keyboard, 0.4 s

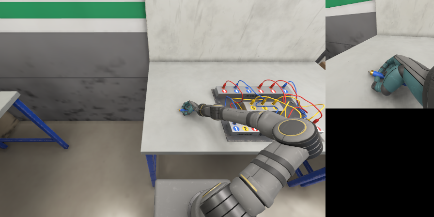R 108 654 530, -72 70 0, 0 0 100, 3, tips 15 26 90, 15 48 91, 5 37 61. Base. Head 0 50. Camera 653, 0 77 64, 100 0 0

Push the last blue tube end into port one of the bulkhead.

> r39 w1 x3 thumb -1 -5 2 index -1 4 3 middle -1 0 -1
